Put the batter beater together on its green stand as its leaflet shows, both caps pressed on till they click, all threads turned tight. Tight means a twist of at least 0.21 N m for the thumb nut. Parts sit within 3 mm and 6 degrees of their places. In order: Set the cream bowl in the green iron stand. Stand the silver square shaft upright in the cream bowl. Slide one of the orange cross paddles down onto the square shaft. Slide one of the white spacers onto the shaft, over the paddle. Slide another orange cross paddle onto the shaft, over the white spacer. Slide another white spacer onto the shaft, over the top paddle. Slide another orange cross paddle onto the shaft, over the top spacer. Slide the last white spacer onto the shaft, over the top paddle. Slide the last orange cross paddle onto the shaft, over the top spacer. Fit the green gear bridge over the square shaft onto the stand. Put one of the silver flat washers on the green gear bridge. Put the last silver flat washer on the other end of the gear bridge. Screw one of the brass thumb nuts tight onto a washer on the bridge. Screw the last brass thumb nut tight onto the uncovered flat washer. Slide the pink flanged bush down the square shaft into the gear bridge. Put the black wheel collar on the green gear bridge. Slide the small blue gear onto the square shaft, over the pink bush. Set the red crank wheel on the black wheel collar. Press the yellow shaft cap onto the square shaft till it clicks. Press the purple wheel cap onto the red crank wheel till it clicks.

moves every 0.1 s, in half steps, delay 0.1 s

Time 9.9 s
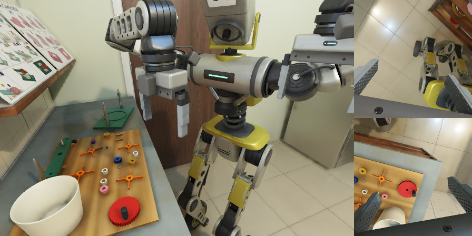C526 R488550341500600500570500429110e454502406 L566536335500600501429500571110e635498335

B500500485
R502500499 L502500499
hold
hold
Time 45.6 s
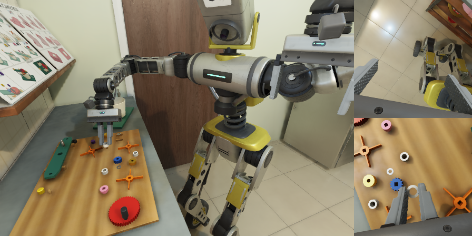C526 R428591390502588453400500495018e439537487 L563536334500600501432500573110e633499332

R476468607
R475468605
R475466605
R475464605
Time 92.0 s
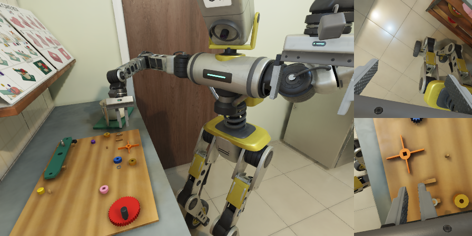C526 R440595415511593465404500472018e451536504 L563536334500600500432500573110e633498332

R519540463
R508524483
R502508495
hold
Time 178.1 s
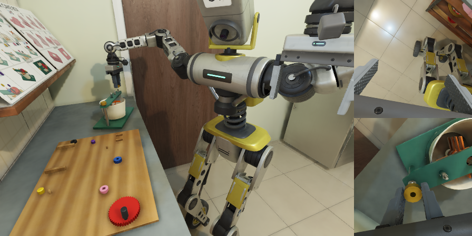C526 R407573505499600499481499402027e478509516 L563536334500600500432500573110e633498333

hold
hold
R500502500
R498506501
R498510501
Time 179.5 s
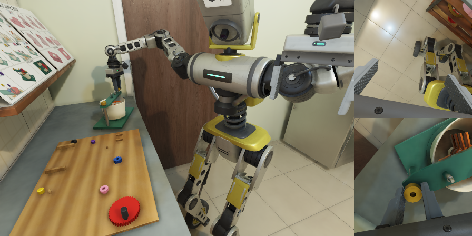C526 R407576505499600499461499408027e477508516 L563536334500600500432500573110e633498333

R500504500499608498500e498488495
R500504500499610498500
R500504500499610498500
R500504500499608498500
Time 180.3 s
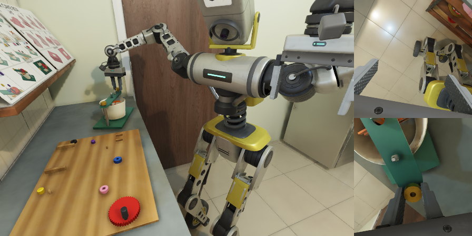C526 R407576505499600499408500540027e476500511 L563536334500600500432500573110e633498332

R500504500499608498500
R500504500499610498500
R500504500499610498500
R500504500499608498500
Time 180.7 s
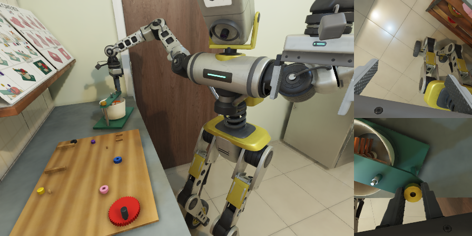C526 R407576505499600500474500596027e474495507 L563536334500600500432500573110e633498332

R500504500499608498500
R500504500499610498500
R500504500499610498500
R500504500499608498500
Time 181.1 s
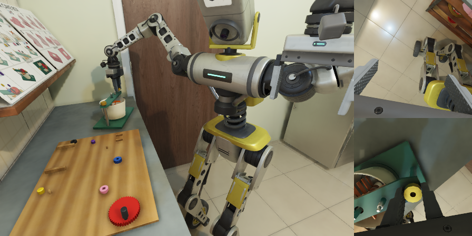C526 R407577505499600500541500591027e472490501 L563536334500600500432500573110e633498332

R500504500497608499500
R500504500499610498500
R500504500499610498500
R500504500500608500500
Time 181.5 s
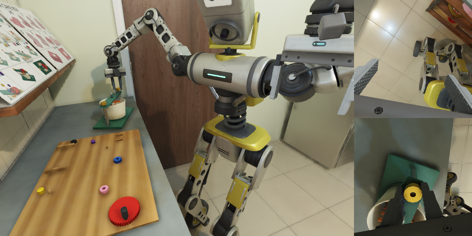C526 R407577505500600500594500535027e468485494 L563536334500600500432500573110e633498332

R500504500499608498500
R500504500499608498500
R500504500499610498500
R500504500499610498500
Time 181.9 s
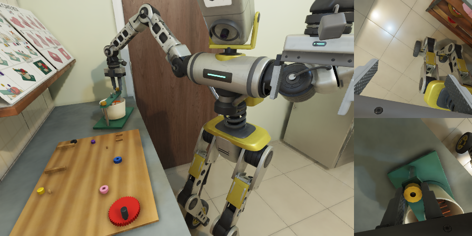C526 R407577505500600499591500458027e464482485 L563536334500600500432500573110e633498332

R500504500499602498500
R500504500499564498500
R500504500499524498510
R500504500499504498509
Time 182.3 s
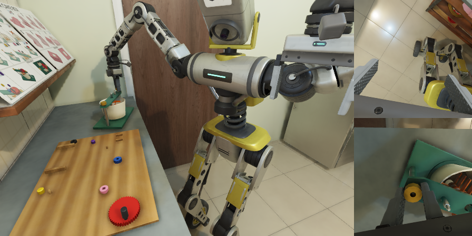C526 R407577505499600500553500415027e461481479 L563536334500600500432500573110e633498332

hold
R500500500500500500500
R502500499500494500500
R500500500500456500500e515502524
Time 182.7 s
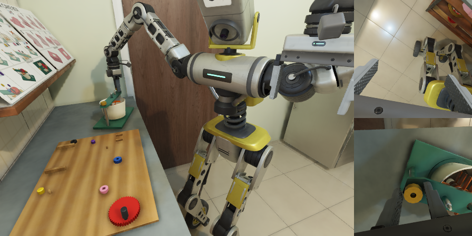C526 R407577505500600499552500415036e461481480 L563536334500600500432500573110e633498332

R500500500500414500500
R500500500500394500500
R499500498501392502500
R500500500501392502500
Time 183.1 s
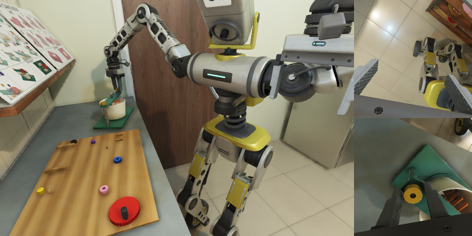C526 R407577505500600500592500461036e465483488 L563536334500600500432500573110e633498332

R500500500500392500500
R500500500500392500500
R500500500500392500500
R500500500500390500500
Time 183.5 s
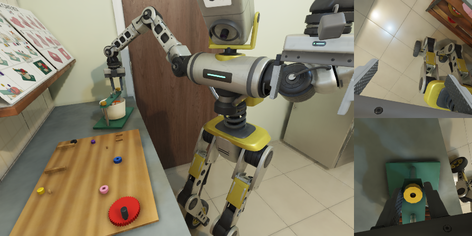C526 R407577505500600499592500539036e470487497 L563536334500600501432500573110e633498332

R500500500500390500500
R500500500501392502500
R500500500501392502500
R500500500500392500500
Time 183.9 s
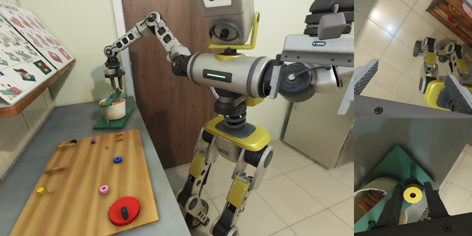C526 R407577505500600500536500593036e473492504 L563536334500600501432500573110e633498332

R500500500500392500500
R500500500500390500500
R500500500500390500500
R500500500500392500500
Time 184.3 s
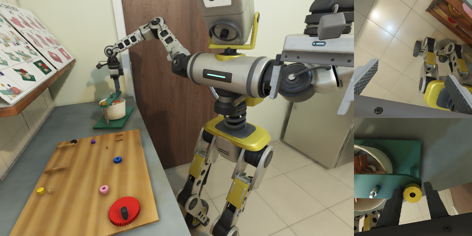C526 R407577505500600500457500590036e475498509 L563536334500600501432500573110e633498332

R500500500500392500500
R500500500500390500500
R500500500500390500500
R500500500500392500500
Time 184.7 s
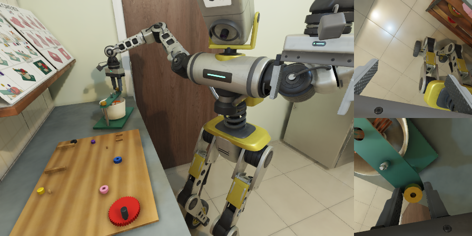C526 R407577505500600500405500532036e476503512 L563536334500600500432500573110e633498332

R500500500500392500500
R500500500500392500500
R500500500498390501500
R500500500500390500500
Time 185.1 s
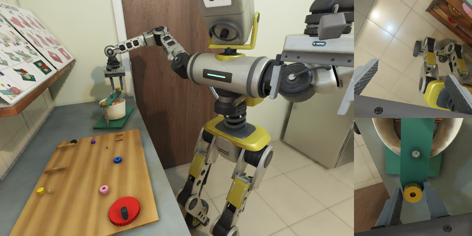C526 R407577505500600500411500454036e477507515 L563536334500600500432500573110e633498332

R500500500501398502500
R500500500501436502500
R500500500500476500500
hold
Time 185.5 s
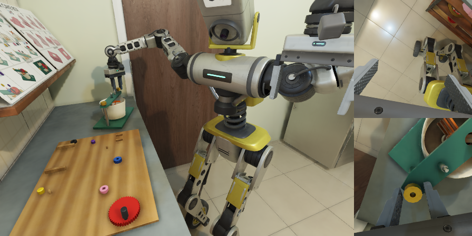C526 R407577505499600499452499412036e477509516 L563536334500600500432500573110e633498332

R500500500
R500500500500502500464
hold
R500500500500500500500
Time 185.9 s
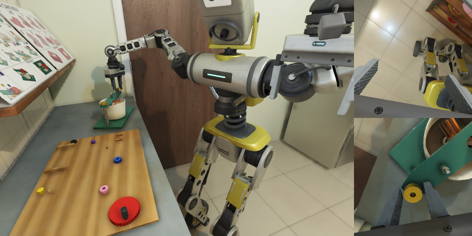C526 R407577505500600499452499412026e477509516 L563536334500600500432500573110e633498332

hold
R500500500500508500500
R500500500500544500500
R500500500500584500500
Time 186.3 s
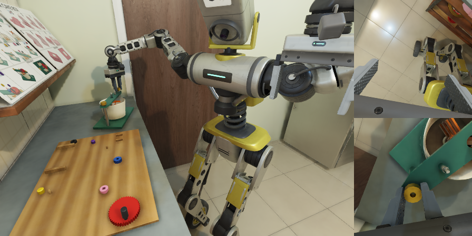C526 R407577505500600499447499415026e477508516 L563536334500600500432500573110e633498332

R500500500500606500500
R500500500500610500500
R500500500499608498500e497486493
R500500500499608498500
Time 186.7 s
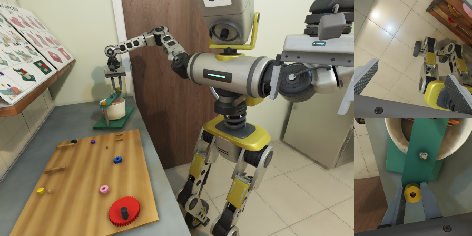C526 R407577505500600500403500475025e477504514 L563536334500600500432500573110e633498332

R500500500500610500500
R500500500500610500500
R500500500499610498500
R500500500499610498500
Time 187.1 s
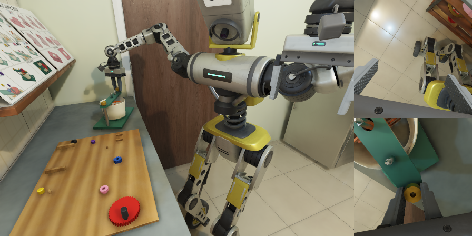C526 R407577505500600500415500553025e476500511 L563536334500600500432500573110e633498332

R500500500499610498500
R500500500497608499500
R500500500497608499500
R500500500499610498500
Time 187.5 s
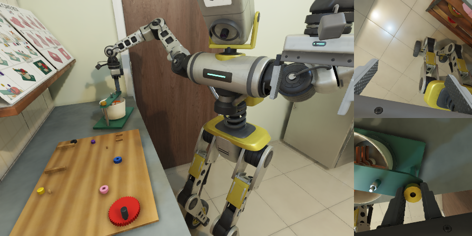C526 R407577505500600500479500598025e474495507 L563536334500600500432500573110e633498332

R500500500499610498500
R500500500499610498500
R500500500499608498500
R500500500497608499500
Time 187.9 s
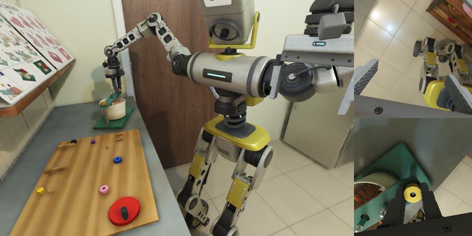C526 R407577505500600500556500583025e471489500 L563536334500600500432500573110e633498332

R500500500497610499500
R500500500499610498500
R500500500500608500500
R500500500500608500500
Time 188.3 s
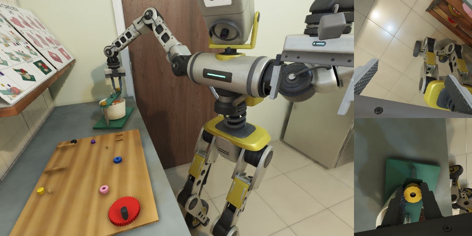C526 R407577505500600500599500517025e468485493 L563536334500600500432500573110e633498332

R500500500499610498500
R500500500499610498500
R500500500499608498500
R500500500499600498500
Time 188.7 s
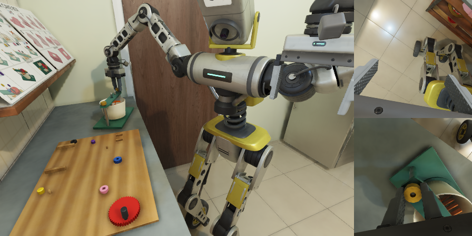C526 R407577505499600500580500440025e463482484 L563536334500600500432500573110e633498332

R500500500499564498500
R500500500499524498511
hold
hold
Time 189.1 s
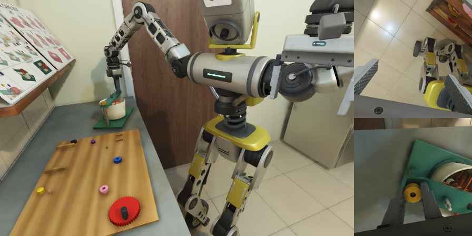C526 R407577505500600500552500414036e461481480 L563536334500600500432500573110e633498332

hold
R502500499500492500500
R502500499500456500500
R500500500500414500500
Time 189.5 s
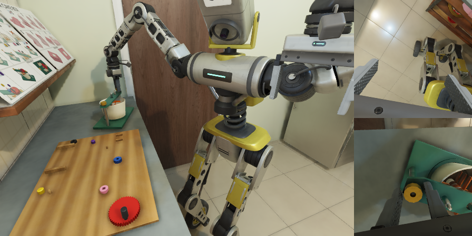C526 R407577505500600500557500418036e462481482 L563536334500600500432500573110e633498332

R500502500498394501500
R500500500498392501500
R500500500501392502500
R500500500501392502500
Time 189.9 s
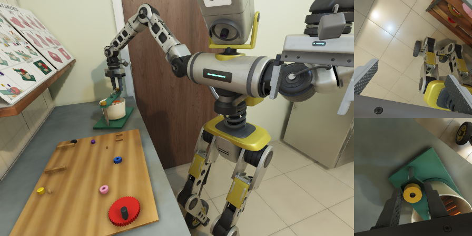C526 R407577505500600499599500490036e467484491 L563536334500600501432500573110e633498332

R500500500500390500500
R500500500500390500500
R500500500501392502500
R500500500501392502500
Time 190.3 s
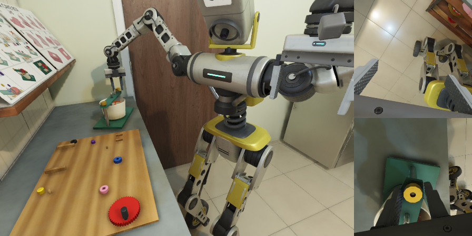C526 R407577505500600499582500557036e471488499 L563536334500600501432500573110e633498332

R500500500501392502500
R500500500500392500500
R500500500500392500500
R500500500500390500500
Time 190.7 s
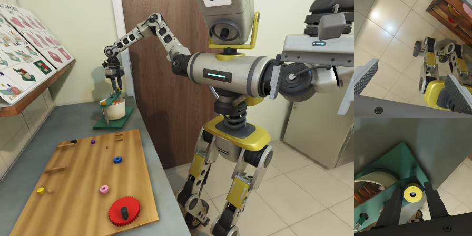C526 R407577505500600499516501599036e473494505 L563536334500600501432500573110e633498332

R500500500501390502500
R500500500501392502500
R500502500500392500500
R500502500500392500500
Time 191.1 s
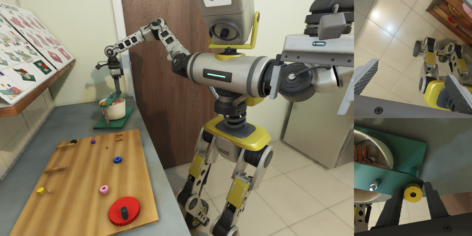C526 R407577505500600499432500574036e475499510 L563536334500600501432500573110e633498332

R500500500500390500500
R500500500500390500500
R500500500500392500500
R500500500501392502500
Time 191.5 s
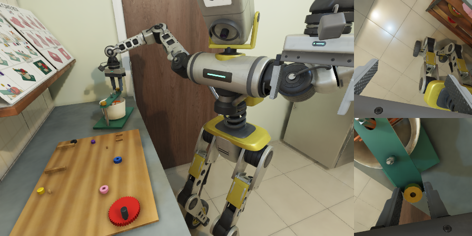C526 R407577505500600499401500512036e476504513 L563536334500600500432500573110e633498332

R500500500501390502500
R500500500500390500500
R500500500500392500500
R500500500500398500500
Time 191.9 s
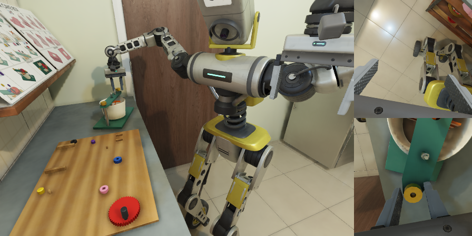C526 R407577505500600499422499437036e477508515 L563536334500600500432500573110e633498332

R500500500500436500500
R500500500500476500500
hold
hold
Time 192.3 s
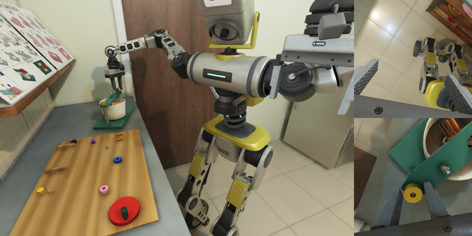C526 R407577505500600499452499412036e477509516 L563536334500600500432500573110e633498332

R500500500500500500464
hold
hold
hold
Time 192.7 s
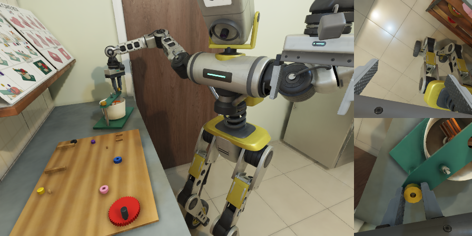C526 R407577505500600499452499412027e477509516 L563536334500600500432500573110e633498332

R500500500500508500500
R500500500500546500500e500500500
R500500500500586500500
R500500500500604500500
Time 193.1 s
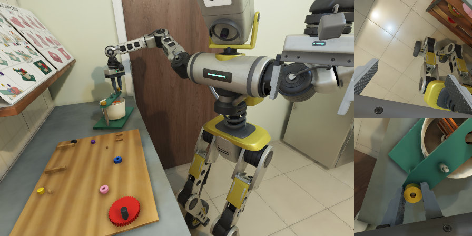C526 R407577505500600499434499425027e477508516 L563536334500600500432500573110e633498332

R500500500500608500500
R500500500499610498500
R500500500499610498500
R500500500499610498500
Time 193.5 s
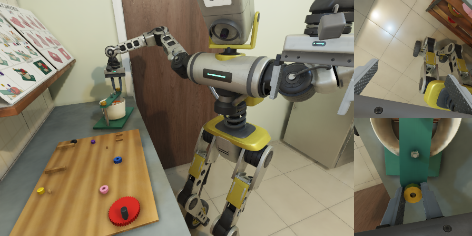C526 R407577505500600499400500495027e477504513 L563536334500600500432500573110e633498332

R500500500499610498500
R500500500499610498500
R500500500499608498500
R500500500499608498500
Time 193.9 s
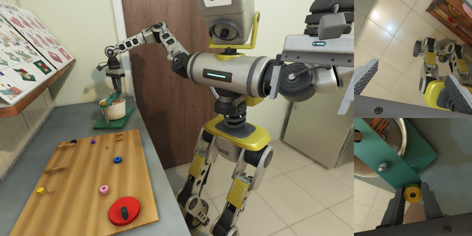C526 R407577505499600499427500569027e475499510 L563536334500600500432500573110e633498332

R500500500499610498500
R500500500499610498500
R500500500499610498500
R500500500499610498500
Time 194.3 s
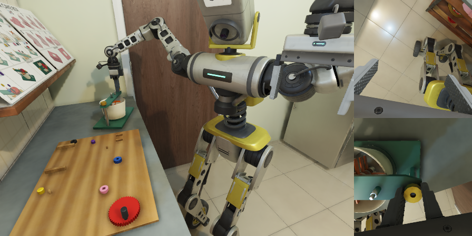C526 R407577505500600500499500600027e473494505 L563536334500600500432500573110e633498332

R500500500500608500500
R500500500500608500500
R500500500500610500500
R500500500500610500500
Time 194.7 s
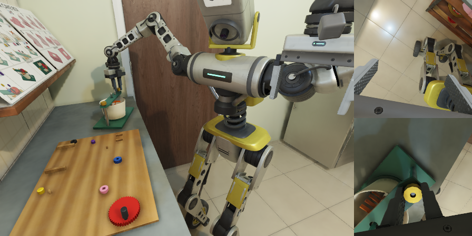C526 R407577505500600500572500570027e471488499 L563536334500600500432500573110e633498332

R500500500499608498500
R500500500499608498500
R500500500500610500500
R500500500500610500500
